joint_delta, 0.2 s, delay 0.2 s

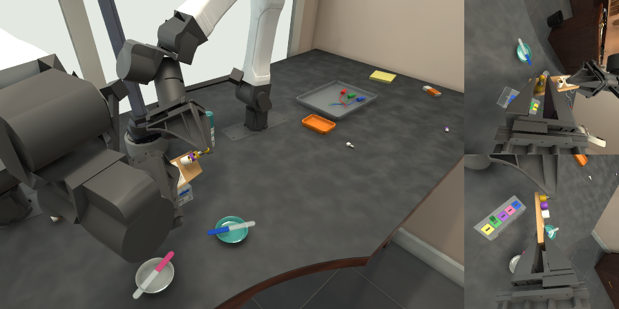R joints 24 17 94 69 45 45, 291 -41 154, -28 64 -71, 44 75 50, 8. L joints 84 -9 132 29 140 -67, 245 43 140, 80 -22 -56, 32 -64 70, 20. Camera 623 -146 447, -66 43 -61, 54 84 0

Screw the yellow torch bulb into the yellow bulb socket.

R500500500500500500492 L494490501506499496500
